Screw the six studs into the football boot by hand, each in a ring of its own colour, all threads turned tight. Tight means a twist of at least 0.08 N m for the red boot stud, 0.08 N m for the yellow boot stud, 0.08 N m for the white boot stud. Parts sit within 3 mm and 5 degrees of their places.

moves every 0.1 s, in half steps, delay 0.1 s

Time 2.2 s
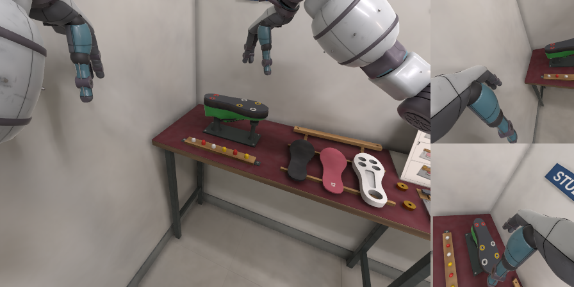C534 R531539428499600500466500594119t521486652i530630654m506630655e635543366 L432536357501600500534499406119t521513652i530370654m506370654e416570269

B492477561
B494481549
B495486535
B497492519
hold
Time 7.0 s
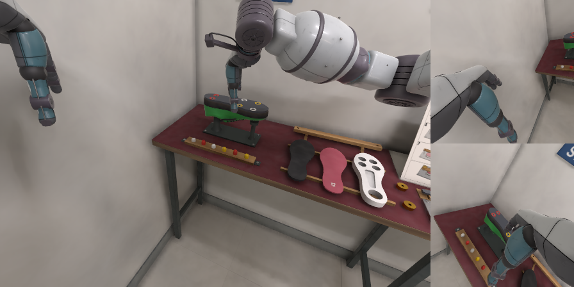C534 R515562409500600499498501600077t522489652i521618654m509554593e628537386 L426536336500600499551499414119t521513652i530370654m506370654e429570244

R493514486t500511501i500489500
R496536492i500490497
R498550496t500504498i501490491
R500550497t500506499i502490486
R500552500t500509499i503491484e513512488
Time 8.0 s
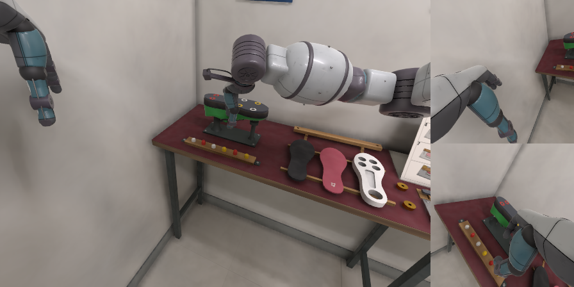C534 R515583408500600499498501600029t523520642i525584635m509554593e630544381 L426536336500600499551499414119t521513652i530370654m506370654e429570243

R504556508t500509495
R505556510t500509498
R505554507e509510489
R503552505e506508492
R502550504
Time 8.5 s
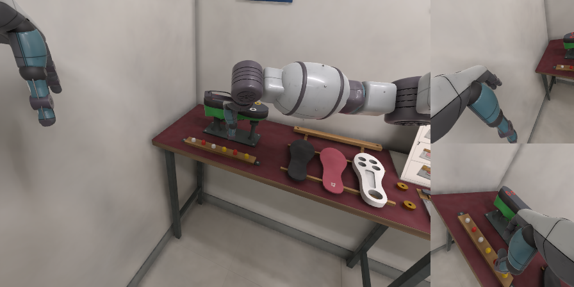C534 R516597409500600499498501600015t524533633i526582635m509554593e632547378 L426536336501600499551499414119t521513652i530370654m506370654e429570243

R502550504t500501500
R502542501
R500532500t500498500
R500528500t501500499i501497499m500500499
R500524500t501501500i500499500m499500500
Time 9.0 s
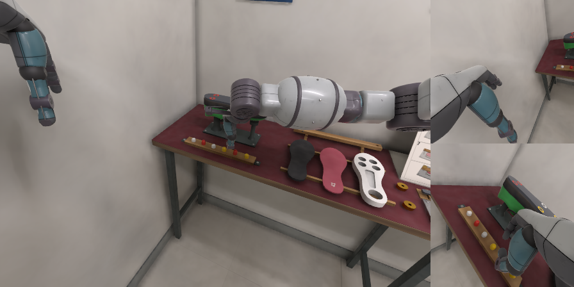C534 R516608410500600499498501600014t524533633i526582635m509554593e633551375 L426536336500600499551499414119t521513652i530370654m506370654e429570244

R500516500i500501500m499500500
Rt500501501m500500501
Ri500501500m501500500
R500500500
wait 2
R493510499
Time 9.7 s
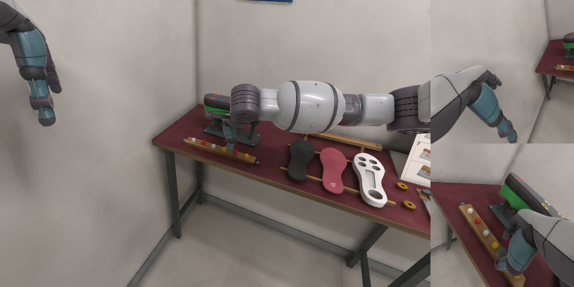C534 R516611410500600499498501600013t524535633i526582635m509554593e633552374 L426536336501600499551499414119t521513652i530370654m506370654e429570243

R486520498
R486526498e486508498
R490526499e490504499
R494522500
R497518497
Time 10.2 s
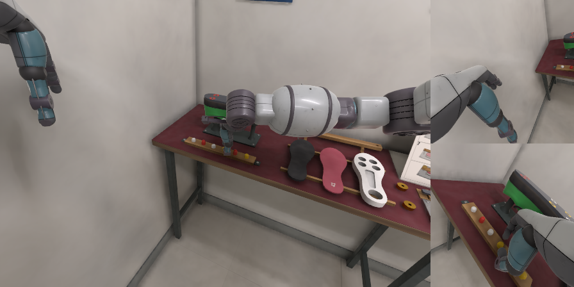C534 R513615410500600499498501600013t524535633i526582635m509554593e630553374 L426536336500600499551499414119t521513652i530370654m506370654e429570243

R500508500
hold
hold
Rt500502500i500499501
Rt500505500i500496501
hold
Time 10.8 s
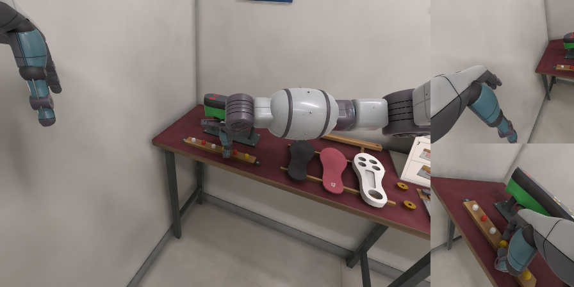C534 R513617410500600499498501600012t524535633i526581635m509554593e630554373 L426536336501600499551499414119t521513652i530370654m506370654e429570243

Ri501496501
Ri501495501
Rt500501500
Rt500502500i500495500
Rt500499500i500499500
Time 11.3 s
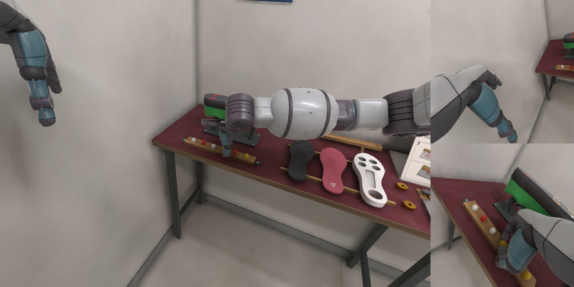C534 R513617410500600499498501600005t524539634i527575635m509554593e630554373 L426536336501600499551499414119t521513652i530370654m506370654e429570243

Rt500501499i500498499m500500499
Rt500504497i500497498m500499496
Ri500496498
Rt501505498i501495498m500500496
Ri501495499m500500496
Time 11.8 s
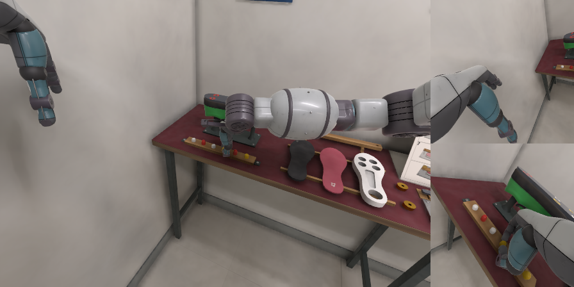C534 R513617410500600499498501600002t524540632i527573634m509554590e630554373 L426536336501600499551499414119t521513652i530370654m506370654e429570243

Rm500500496
Rt500505499m500500496
Rm500500496
R498496499
R498490499m500500496
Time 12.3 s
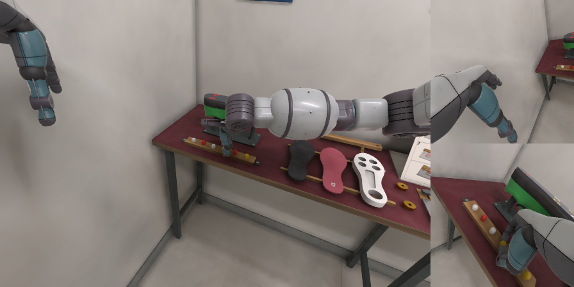C534 R513617410500600499498501600002t524541633i527573635m509554584e630554373 L426536336500600499551499414119t521513652i530370654m506370654e429570243

R500482500
R500476500500496500500
R500462500500480500500m500502498
R500450500500460500500
R502442504500432500500e563428527
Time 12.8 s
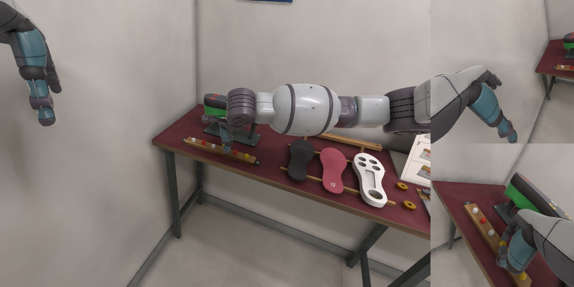C534 R513612410500600499493501600002t524541633i527573635m509554579e631552375 L426536336501600499551499414119t521513652i530370654m506370654e429570243

R502442501498412499500e576410530
R503440503497404500500e575404529
R503442503496404502500e563406524
R502446507497410503500e547414522
R501448508497418503500
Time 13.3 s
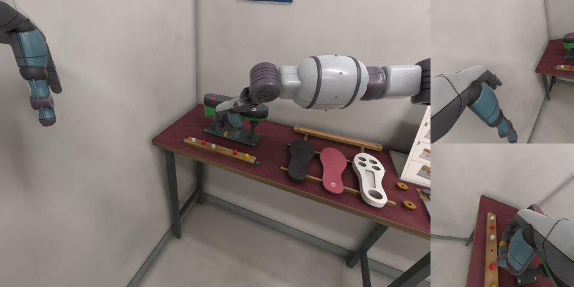C534 R513598410502600500428501570003t524541633i527573635m509556578e647532382 L426536336501600499551499414119t521513652i530370654m506370654e429570243

R502456507496424502500
R502456510496428502500
R504456514496430502500
R503458515496430502500
R504460519496428502500
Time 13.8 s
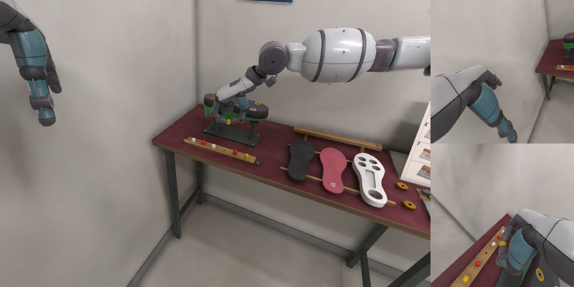C534 R514586412501600501400501510003t524541633i527573635m509556578e650517387 L426536336500600499551499414119t521513652i530370654m506370654e429570243

R505460522497426500500
R507460529497420500500
R509462536498410499500
R512466544497404497500e405494538
R513472550497400497500e393486540
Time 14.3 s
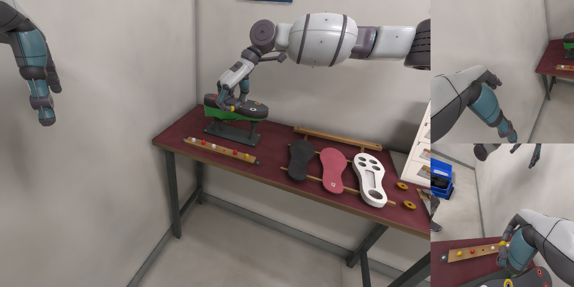C534 R516576418500600502417501444003t524541633i527573635m509556578e638515392 L426536336500600499551499414119t521513652i530370654m506370654e429570243

R513482553497404497500e389484535
R511488552500410497500e395484529
R512494544500424497500e409482520
R511500533500440497500t502504498
R510504529501458496500
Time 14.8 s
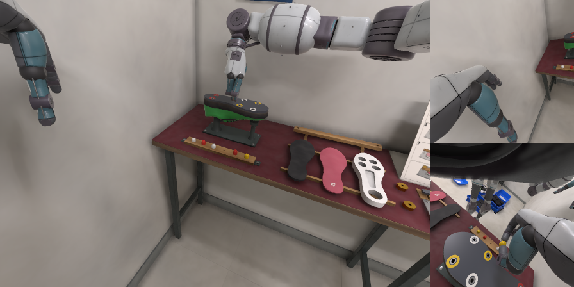C534 R519572430498600500482500402003t524541633i527573635m509556578e614512400 L426536336500600499551499414119t521513652i530370654m506370654e428570244

R509514526501474496500
R507518519
R504510511501496498500
hold
hold
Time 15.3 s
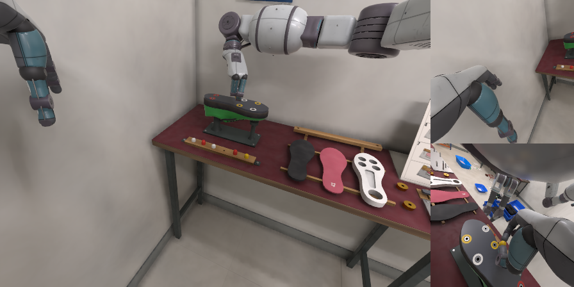C534 R521575436500600500503500400003t525540633i527573635m509556578e606511401 L426536336500600499551499414119t521513652i530370654m506370654e429570243

hold
hold
hold
R508510496
R516518493
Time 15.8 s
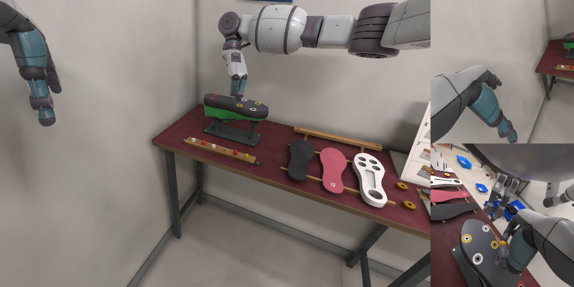C534 R521575436500600501504501400003t525540633i527573635m509556578e606511401 L426536336501600499551499414119t521513652i530370654m506370654e429570243

R516522493
R510518498
R503512500
hold
hold
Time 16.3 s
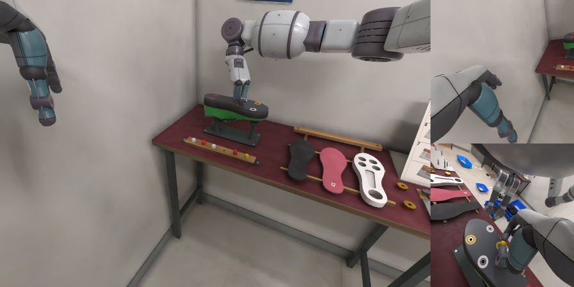C534 R524579435500600501504501400003t525540633i527573635m509556578e609513400 L426536336500600499551499414119t521513652i530370654m506370654e429570243

hold
hold
R501504498
R501510498
R500510500
R500506500
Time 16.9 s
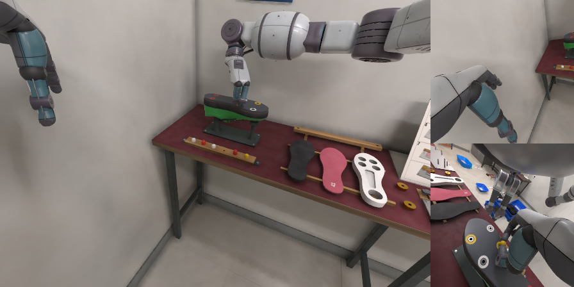C534 R524580435500600501504501400003t525540633i527572635m509556578e609513400 L426536336501600499551499414119t521513652i530370654m506370654e429570243

R500502500
hold
hold
R499502502500550500500e541504495
R499504502500598500500
R503504503500624500500
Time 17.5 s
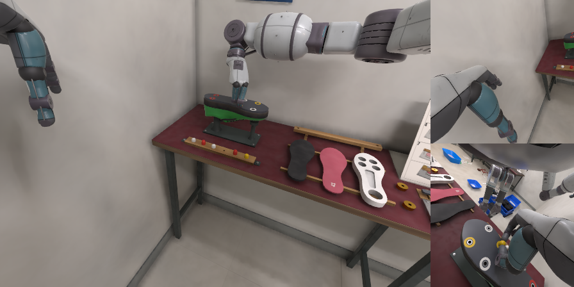C534 R523581435501600501482501402003t525540633i527572635m509556578e611514400 L426537336501600499551499414119t521513652i530370654m506370654e429570243

R503502503502624501500e625506467
R504502501500616503500
R503502500502606504500
R503504497502596504500e596486466
R503502497502584504500
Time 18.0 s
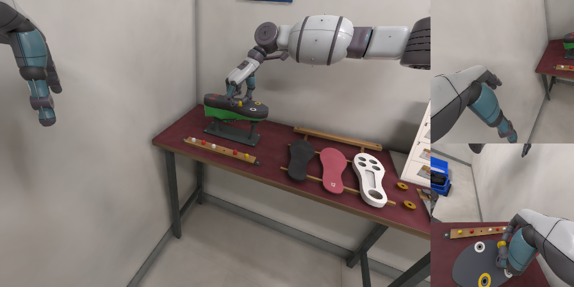C534 R524580436502600500407502464004t524540633i527572635m509556578e639515393 L426536336501600499551499414119t521513652i530370654m506370654e429570243

R503504497502576504500
R501504496503572503500
R500504494502570501500
R500504494502568501500e528526476
R500504494502568501500e517560470
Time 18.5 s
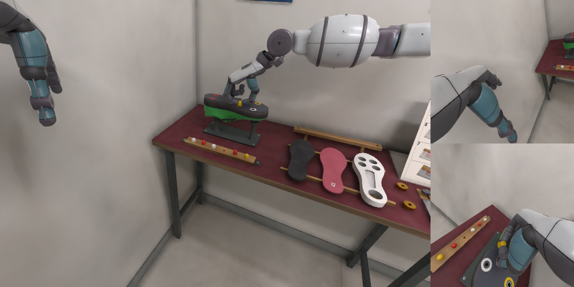C534 R525580437501600499404502528003t523540633i527572635m509556578e653511387 L426536336501600499551499414119t521513652i530370654m506370654e429570243

R500504494504558501500e508564472
R498502496504532501500
R497502495503510500500
hold
hold
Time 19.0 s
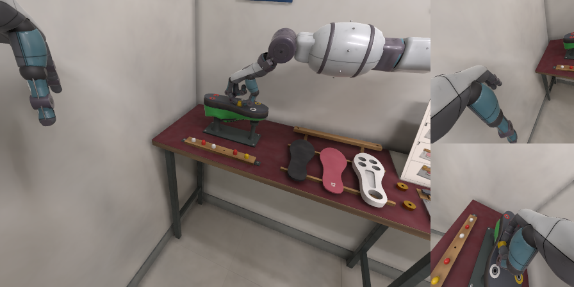C534 R525580436500600499418500558003t523540633i527572635m509556578e655520383 L426536336500600499551499414119t521513652i530370654m506370654e429570244

R497504495501534498500e492530491
R500502494501568498500
R500502494501588498500
R498502496501598498500
R498502496503608497500
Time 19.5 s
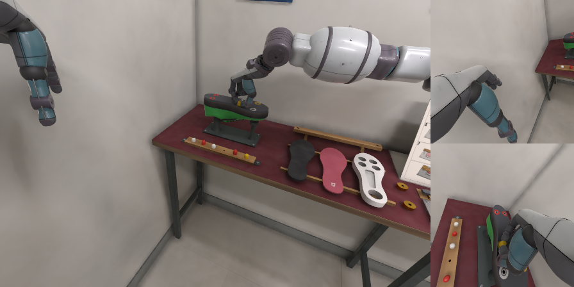C534 R526580436500600498453501588003t523541633i527572635m509556578e652526381 L426536336500600499551499414119t521513652i530370654m506370654e429570243

R497500495503618497500
R497500495504620495500e378566512
R495500496504592495500
R494498498502558494500
R497500497501540496500
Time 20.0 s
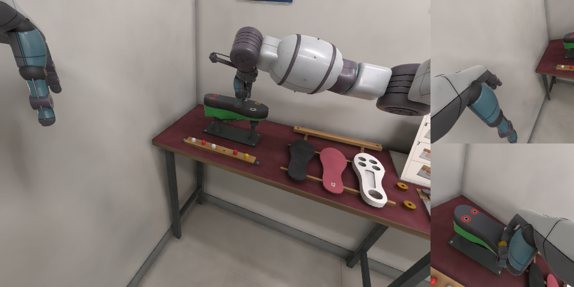C534 R526580435498600499540502592003t524540633i527572635m509556578e629542383 L426536336500600499551499414119t521513652i530370654m506370654e429570244

R497500497500536497500e460492516
R494500498500534497500t503506499i501494498e474440543
R496500499500532497500e484402560
R497500500500534497500e482398558
R497502500498538499500e472400552
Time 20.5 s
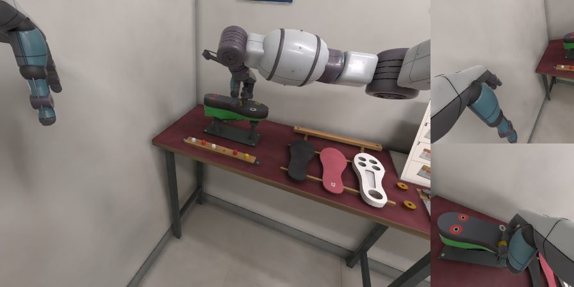C534 R526580435499600500566501575002t524542633i527573636m509556578e621534390 L426536336500600499551499414119t521513652i530370654m506370654e429570243

R497502500498546499500e460400547
R497500500498554499500e452406541
R497502500498556499500e449422533
R497500500498552499500e454440524
R499500502498534499500
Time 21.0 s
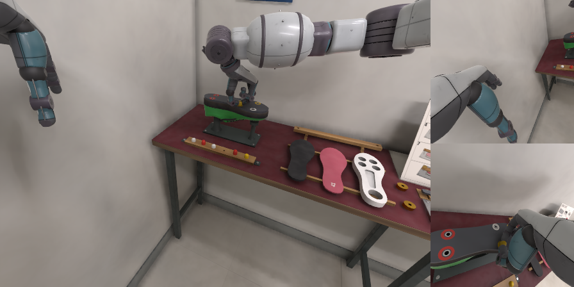C534 R526580434499600501591501541002t525542633i527573636m509556578e612511401 L426536336500600499551499414119t521513652i530370654m506370654e429570243

hold
hold
hold
Rt501503499i500495497e495486503
R500500500498494499500t500501499i500498499e498472506
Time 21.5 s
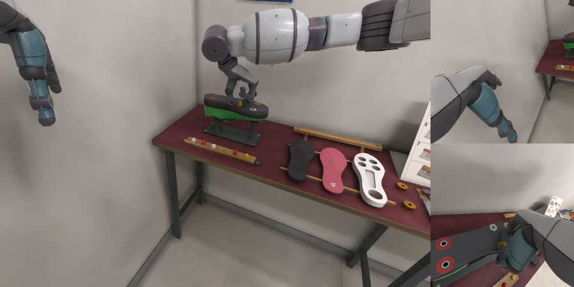C534 R526580434499600500595501531003t525541633i527573636m509556578e609507402 L426536336500600499551499414119t521513652i530370654m506370654e429570243

R502500501498462499500t500499500i500501500e518456507
R503500503500428500500
R505498504500406500500t500499500i500501500e569456498
R505500504499392502500t500499500i500501500
R502500504499384502500t500497500i500503500
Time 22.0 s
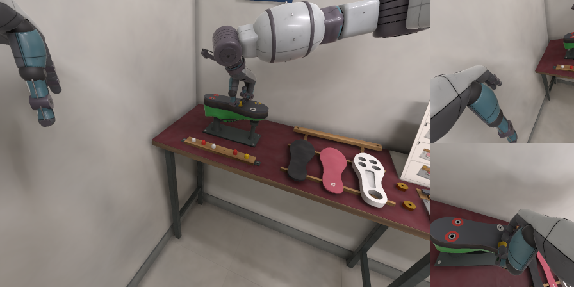C534 R526580435500600500567500574005t525539633i527574636m509556578e616498403 L426536336501600499551499414119t521513652i530370654m506370654e429570243

R502500504499378502500t500497500
R502498504500378503500t500497500
R500498506499384504500t500499500i500502499m500499504e606472464
R499498504499392504500t500502500m500498508
R497498503499406504500m500498509
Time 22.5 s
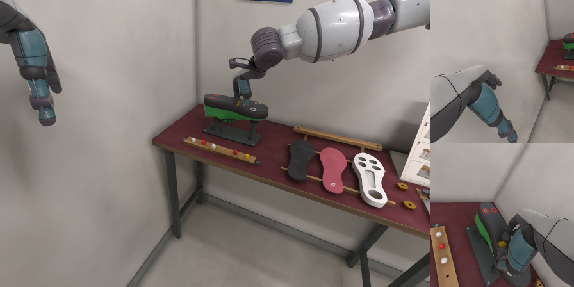C534 R526580436502600499469501595010t525536633i527578636m509555581e642491397 L426536336501600500551499414119t521513652i530370654m506370654e429570243

R497500503497420503500m500499509e541478482
R497500503497428503500i499499500m500500506
R497498503497434503500m500501504
R497502500497442503500e500476503
R496498502497448503500
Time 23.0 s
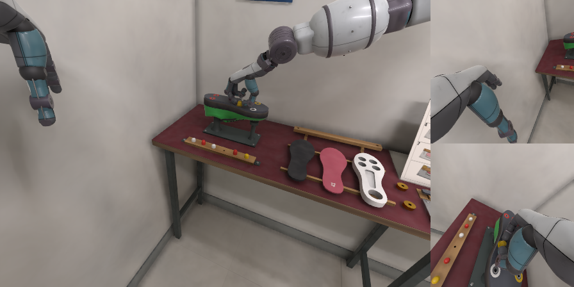C534 R526580436502600500416501555007t525538633i526578635m509554592e651485393 L426536336501600499551499414119t521513652i530370654m506370654e429570243

R496498502497450503500m499500501
R496498502499450502500
R497500500497448500500m500500501e484504507
R497500500497446500500
R497498500499446502500
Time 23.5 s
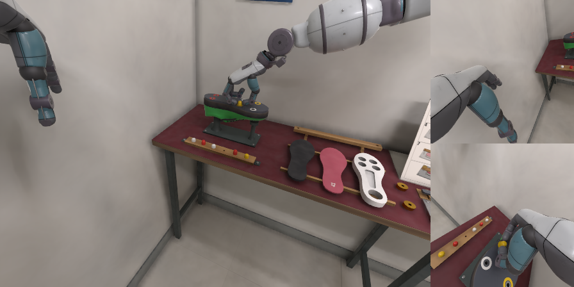C534 R525580436501600500401501512007t525539633i526578635m508554593e648483394 L426536336500600499551499414119t521513652i530370654m506370654e429570244

R497502497499446502500e474528509
R496500499497444500500
R496498499498430499500
R497504497498412499500t499500500e427528525
R497504497500398500500
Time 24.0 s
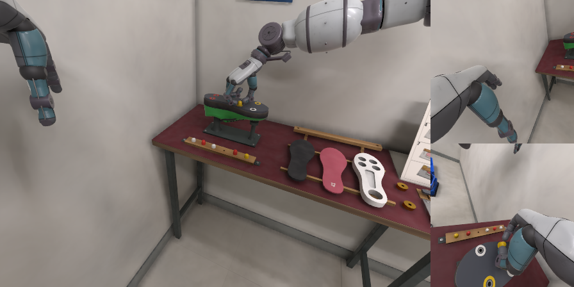C534 R524580436500600500409500458007t525538633i526578635m509554593e641489397 L426536336500600499551499414119t521513652i530370654m506370654e429570243

R496500499498386499500e385516531
R497502495500378497500
R497500495500374497500t500501500e370500524
R500500494501374496500
R500498497501376496500e393482512
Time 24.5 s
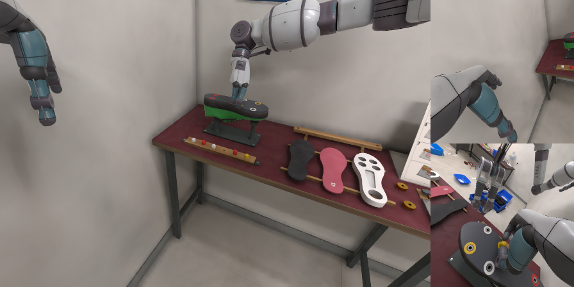C534 R524581435497600500490500401007t524538633i526578635m509554593e615494404 L426536336500600499551499414119t521513652i530370654m506370654e429570244

R503500497502376494500
R504498498502374494500e434472504
R504498498502396494500
R503496500503444497500
R503500503503482497500
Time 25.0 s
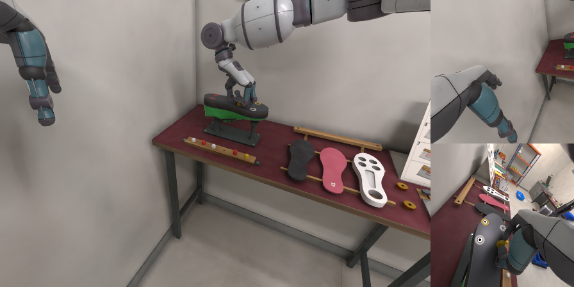C534 R524580434498600499578501437007t524539633i526578635m509554593e596489406 L426536336500600499551499414119t521513652i530370654m506370654e429570244

hold
R500500503
hold
hold
R502500501t500503500i500497500
